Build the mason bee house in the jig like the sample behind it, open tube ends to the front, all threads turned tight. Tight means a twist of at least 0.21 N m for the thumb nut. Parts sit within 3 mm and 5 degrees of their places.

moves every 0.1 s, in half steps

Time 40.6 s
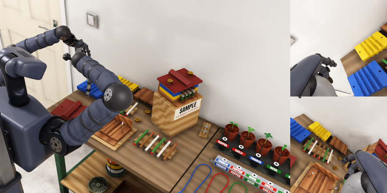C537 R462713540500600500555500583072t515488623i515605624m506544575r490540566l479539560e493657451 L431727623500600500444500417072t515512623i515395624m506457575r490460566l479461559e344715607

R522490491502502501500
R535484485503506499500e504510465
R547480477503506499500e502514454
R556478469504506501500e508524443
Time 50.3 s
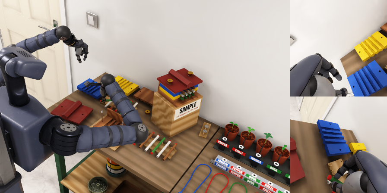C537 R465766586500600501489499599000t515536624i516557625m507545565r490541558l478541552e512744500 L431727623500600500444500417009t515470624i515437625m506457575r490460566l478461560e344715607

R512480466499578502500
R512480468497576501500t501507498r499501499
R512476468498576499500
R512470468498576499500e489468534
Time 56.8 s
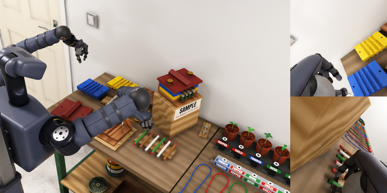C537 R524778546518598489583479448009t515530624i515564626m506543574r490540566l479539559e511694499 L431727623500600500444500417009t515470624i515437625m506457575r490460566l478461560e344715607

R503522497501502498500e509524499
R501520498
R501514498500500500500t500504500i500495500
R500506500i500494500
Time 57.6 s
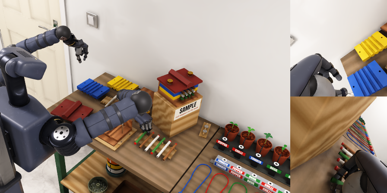C537 R525782546518598489583479448002t515533625i516557627m506543574r490540566l479539559e513698499 L431727623500600500444500417009t515470624i515437625m506457575r490460566l478461560e345715607

Rt501507497i501492496m501500497r500500497l500500497
hold
R500496500t501510498i501491498m500500497r500500497
R497480501i501492498m500500497r500500497l500500498
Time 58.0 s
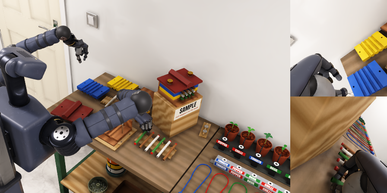C537 R525781546518598489583479448001t515534624i516556626m506543571r490540563l479539557e513698499 L431727623500600500444500417009t515470624i515437625m506457575r490460566l478461560e345715607

R495458502500498500500t501509498m500500497l501501498
R488430504502490501500
R481410506501480503500m500500497r500501497l500501498
R470410506501460503500e494440453
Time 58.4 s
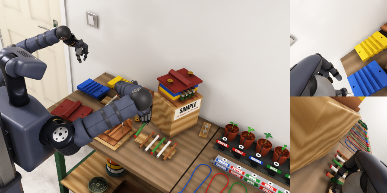C537 R522766547518598492588480457001t515534625i516556626m506543568r490540560l479541554e512691494 L431727623500600500444500417009t515470624i515437625m506457575r490460566l478461560e345715607

R462424505501440503500e496444441
R459450502500428504500m500501498r500501499l500500498e507464430
R460476500500422506500e522498423
R463492497500420506500e531526416
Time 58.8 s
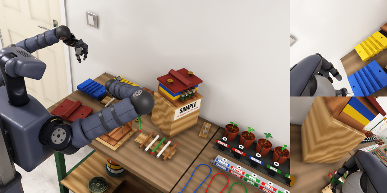C537 R513757548516599501598484509001t515534624i516556626m506544565r490541558l478541552e514684480 L430727623500600500444500417009t515470624i515437625m506457575r490460566l478461560e344715607

R463498495500420506500m500500499r500501499e535550411
R462500492498422506500e530550407
R463500491499422504500e518542406
R462494488497422503500
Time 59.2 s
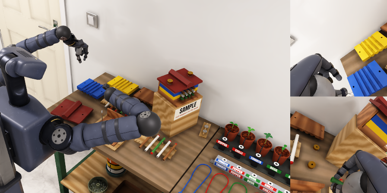C537 R504756547510599508577487562001t515534624i516556626m506544565r490542557l478541552e520693461 L431727623500600500444500417009t515470624i515437625m506457575r490460566l478461560e344715607

R461488485496420505500
R462482482496420505500
R465474481497422503500
R461468477495422502500
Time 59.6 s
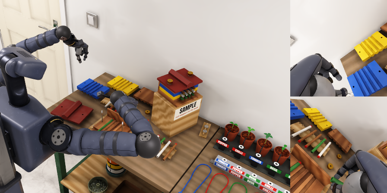C537 R496752543504600509531491595001t515534624i516556626m506544565r490542557l478541552e520701443 L431727623500600500444500417009t515470624i515437625m506457575r490460566l478461560e344715607

R460464477493422502500e491518454
R460462475493420502500e492508469
R459462472493420502500
R458470470494420500500
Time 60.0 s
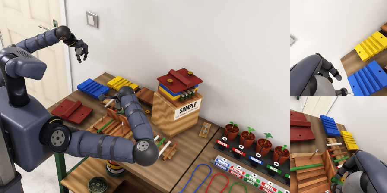C537 R487744537500600505473495596001t515534624i516556626m506544565r490542557l478541552e518704436 L431727623500600500444500417009t515470624i515437625m506457575r490460566l478461560e345715607

R459484468494420500500
R459514466494422500500
R461546467494428500500e507504522
R470586472494444498500e508510518
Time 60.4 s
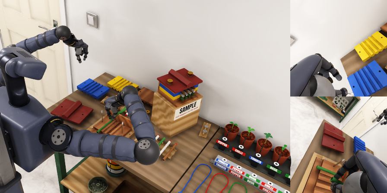C537 R479749530500600501427499569001t515534624i516556626m506544565r490542557l478541552e519705438 L431727623500600500444500417009t515470624i515437625m506457575r490460566l478461560e345715607

R479610482496462499500e509518521
R487610489498478499500e509522516
R494594493500490500500e506520513
R497572497500496500500
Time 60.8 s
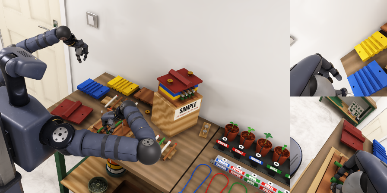C537 R476771527500600500418500557001t515534624i516556626m506544565r490542557l478541552e521709442 L431727623500600500444500417009t515470624i515437625m506457575r490460566l478461560e344715607

R499552497
R500528500
hold
R500500500
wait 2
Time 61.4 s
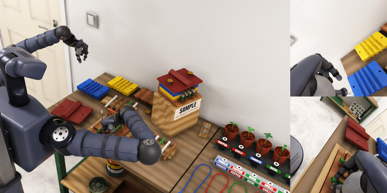C537 R476777527500600500418500557001t515534624i516556626m506544565r490542557l478541552e522711443 L431727623500600500444500417009t515470624i515437625m506457575r490460566l478461560e345715607

R501502503500502500500
R504506508499506502500
R504510508499506502500
R504510506500504500500
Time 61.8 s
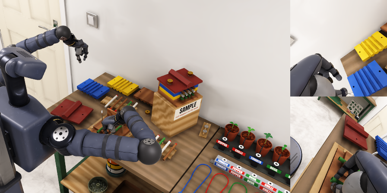C537 R477778528499600500420500560001t515534624i516556626m506544565r490542557l478541552e522711444 L431727623500600500444500417009t515470624i515437625m506457575r490460566l478461560e345715607

R502510505
R501510503500502500500t501507498i501494498
Rt500502499i500498499
R500502500t500499500i500501500
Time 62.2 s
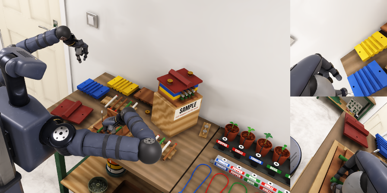C537 R477780529499600500420500561002t515533624i516556626m506544565r490542557l478541552e522711444 L431727623500600500444500417009t515470624i515437625m506457575r490460566l478461560e345715607

Rt500498500i500502500
Rt500497500i499503500
Rt500496500i499504500
Rt500497500i499505500m500500501r500500501l500500501
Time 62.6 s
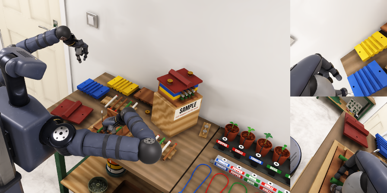C537 R477780529499600500421500561007t515530624i516559626m506544565r490542557l478541552e522711445 L431727623500600500444500417009t515470624i515437625m506457575r490460566l478461560e345715607

Rt500501500m500498503r500499504l501498502
Rm500498504l501499505
Rm500498504
R500496500m500499504r500500502l500499503
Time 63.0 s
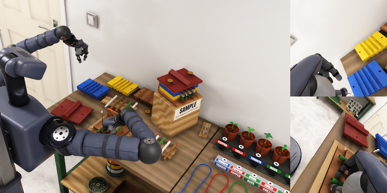C537 R477780529499600500420500561007t515531625i515563626m507542569r490541561l479539556e522711445 L431727623500600500444500417009t515470624i515437625m506457575r490460566l478461560e345715607

R501480498m500500502r500500502l500499502
R503462499500504500500m500500502l500500502
R511438500500514500500m500501502r500500502l500500502
R522422498497526501500t500499500i500501500r500500502
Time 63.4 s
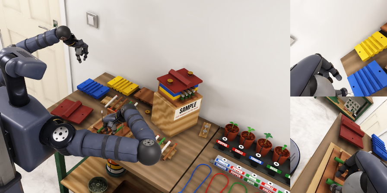C537 R478772529499600500423500564007t515531625i515563626m507542572r490541564l479539558e521711441 L431727623500600500444500417009t515470624i515437625m506457575r490460566l478461560e345715607

R539426493497544501500
R552440492497562503500m499501502r500499502
R558460492499572504500
R561476491499574504500i500500499
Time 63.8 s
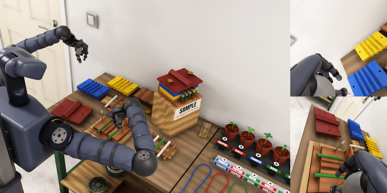C537 R489759528497600499456500590009t515530625i515564626m506543574r490540566l478539559e518714430 L431727623500600500444500417009t515470624i515437625m506457575r490460566l478461560e345715607

R560488492499574504500
R560496492499574504500
R558502492500576504500
R557504491500576504500
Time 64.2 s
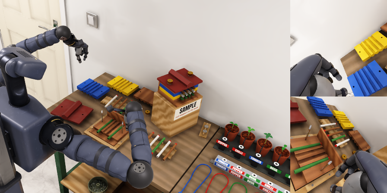C537 R501758526493600501510500600008t515530624i515564625m506544574r490540566l478539559e514719422 L431727623500600500444500417009t515470624i515437625m506457575r490460566l478461560e345715607

R554504492500574504500
R554504492501574503500
R552504492501574503500
R550504493501576503500
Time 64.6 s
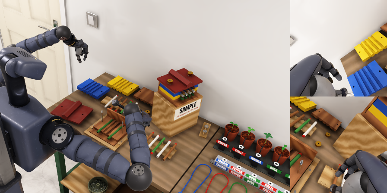C537 R513758524492600506560500580008t515530624i515564625m506544574r490540566l478539559e514720422 L431727623500600500444500417009t515470624i515437625m506457575r490460566l478461560e345715607

R550504493503576503500
R547502494504576501500e514472533
R547504494504574501500e516464542
R547504494502574501500
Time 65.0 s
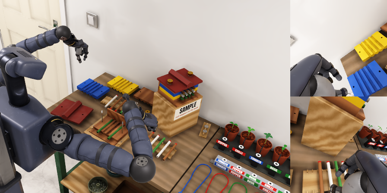C537 R524759523496599512593500536008t515530624i515564625m506544574r490540566l478539559e517715428 L431727623500600500444500417009t515470624i515437625m506457575r490460566l478461560e345715607

R545508493502576501500
R543510494504576500500
R542520496504574500500
R541530498503572499500e515472563
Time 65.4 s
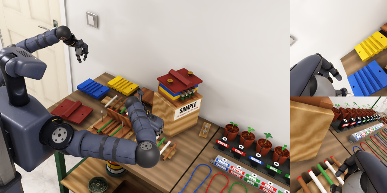C537 R534762522503599516598500481008t515530624i515564625m506544574r490540566l478539559e521709440 L431727623500600500444500417009t515470624i515437625m506457575r490460566l478461560e344715607

R536546501503562499500
R527556501503548499500
R516552502502528501500
R508538503500512500500
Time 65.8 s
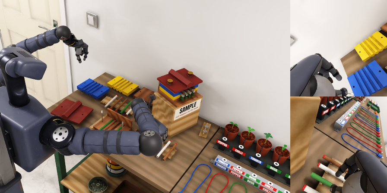C537 R540772522509599515585500448008t515530624i515564625m506544574r490540566l478539559e523707451 L431727623500600500444500417009t515470624i515437625m506457575r490460566l478461560e345715607

R502520501
hold
hold
hold
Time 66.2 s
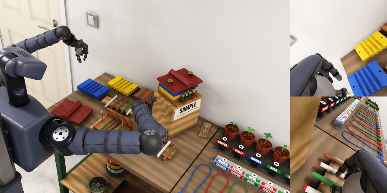C537 R540775522509599514585500447008t515530624i515564625m506544574r490540566l478539559e523708452 L431727623500600500444500417009t515470624i515437625m506457575r490460566l478461560e345715607

R500506500
R500514500
R499522502
R501524503
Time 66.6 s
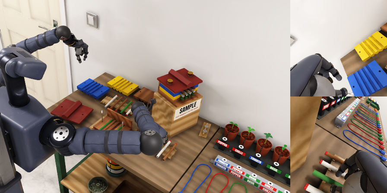C537 R540778523509599514585500447008t515530624i515564625m506544574r490540566l478539559e523709453 L431727623500600500444500417009t515470624i515437625m506457575r490460566l478461560e345715607

R501520503
R500514500t500505500i500498501
Ri500497501
R500502500t500505500i500496500
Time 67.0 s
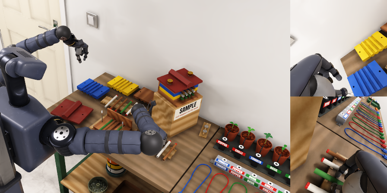C537 R540781523509599514585500447004t515534625i515562626m506544574r490540566l478539559e523710454 L431727623500600500444500417009t515470624i515437625m506457575r490460566l478461560e345715607

Rt500505500i500493500
Rt500505500i501493500
Rt500500499i500495500
Rt501505498i501495498m500500499r500500499
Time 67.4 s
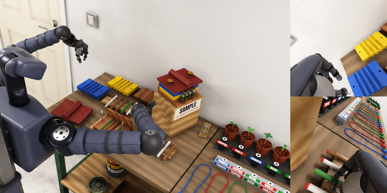C537 R541781523509599514585500447001t515535625i516558627m506544574r490540566l478539559e523710454 L431727623500600500444500417009t515470624i515437625m506457575r490460566l478461560e345715607

Rt501508497i501492496m501500497r500500497l501501498
R500498500
R496482499500496500500t501510498m500500497r500500497l501501497
R492460497500492500500i501493498m500500497r500500497
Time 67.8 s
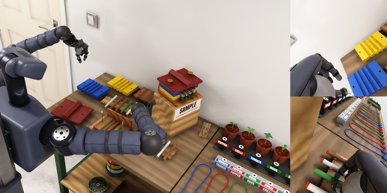C537 R540778523509599515586500448000t515537625i516558625m506544571r491540563l479540556e523710453 L431727623500600500444500417009t515470624i515437625m506457575r490460566l478461560e345715607

R483438494500480500500m500500497l500500498
R472424490500466500500m500500497r500500497l500500498
R457416489500450500500
R448414490500436500500t501507497i502491497m500500497r500501498l500501498
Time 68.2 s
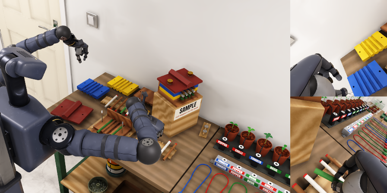C537 R533762521504599517597500475000t515537625i516558626m506544568r491540560l479540554e521709442 L431727623500600500444500417009t515470624i515437625m506457575r490460566l478461560e345715607

R443422494500428500500
R442434496500426500500
R442444500500424500500t501508498i501492498m500501498r499501499l500501499
R444454503500424500500
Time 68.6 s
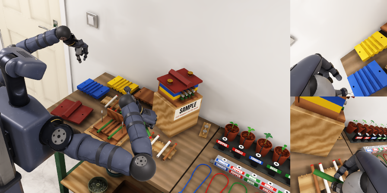C537 R520748520495598517595499530000t515537624i517558626m507545565r490541558l479541553e517714428 L431727623500600500444500417009t515470624i515437625m506457575r490460566l478461560e345715607

R444462507500424500500
R445470510500424500500
R444478513499424502500
R445486516499424502500
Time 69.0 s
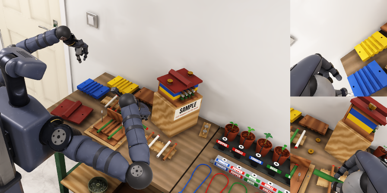C537 R508742522487599511565500576000t515537625i516558626m507545564r490542558l478542552e514718422 L431727623500600500444500417009t515470624i515437625m506457575r490460566l478461560e345715607

R446496520500424500500
R447504523500424500500
R445512527499424502500
R446520531501424503500e514472533
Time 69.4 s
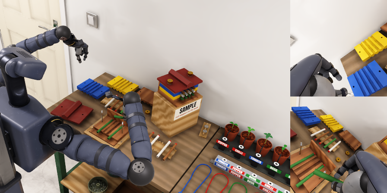C537 R496744527483599502514500599000t515537625i516558626m507545564r490542558l478542552e515716424 L431727623500600500444500417009t515470624i515437625m506457575r490460566l478461560e345715607

R447530534500424500500e518462545
R448536536500426500500
R448546538500426500500
R448554543500426500500
